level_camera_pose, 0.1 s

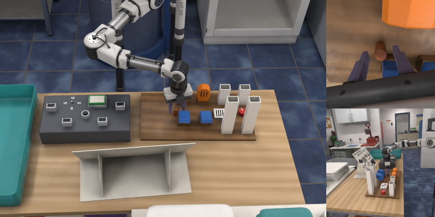R 99 1483 1275, 0 100 1, 96 0 29, 46. Base. Camera 1541, 2 76 65, 100 -3 0
R525871569500600501596500529046 B500500500

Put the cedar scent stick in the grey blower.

R525874569500600499596500529046
